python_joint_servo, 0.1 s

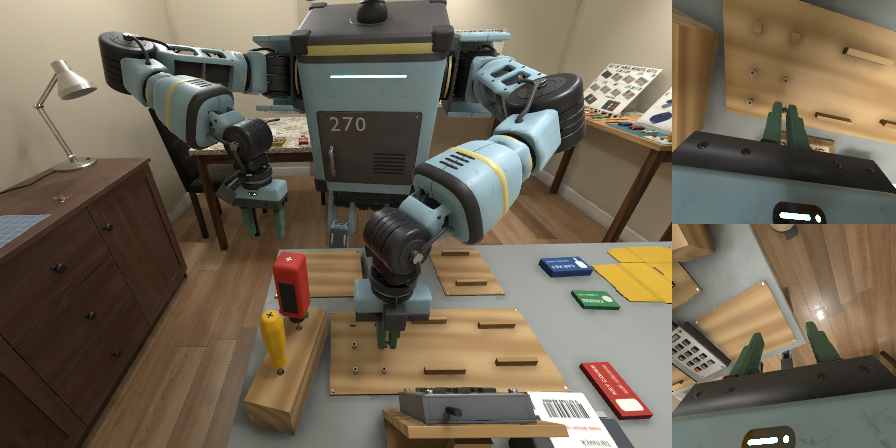R joints 124 46 -123 127 87 -66 -98, 368 -201 134, 0 1 -100, -7 -100 -1, 60. L joints 106 11 -116 68 99 -65 65, 558 77 61, 1 0 -100, -17 99 0, 8. Torso joints 474. Base. Camera 901 62 510, -83 -16 -53, -17 98 -3
right.servo_j([2.159, 0.799, -2.139, 2.213, 1.519, -1.154, -1.705])
right.gripper.move(0.060)
left.servo_j([1.855, 0.199, -2.017, 1.183, 1.727, -1.142, 1.126])
left.gripper.move(0.008)
torso.move(0.474)
base.move(0.000, 0.000, 0.000)

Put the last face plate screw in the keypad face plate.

right.servo_j([2.157, 0.798, -2.140, 2.211, 1.518, -1.153, -1.706])
left.servo_j([1.915, 0.294, -2.046, 1.472, 1.661, -1.112, 1.319])
left.gripper.move(0.007)
